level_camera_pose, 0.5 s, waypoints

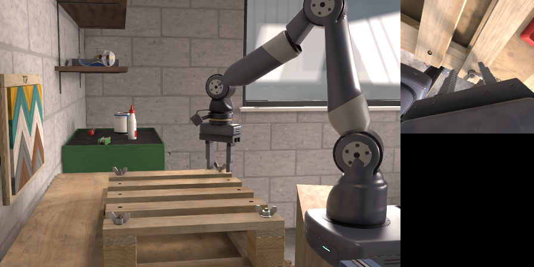R 56 252 1261, 0 100 1, -82 -1 58, 53. Base. Camera 403, 0 13 99, 100 -1 0
R514563565500600501418499558053 B500500500

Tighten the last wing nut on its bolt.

R525563570499600500412499548053
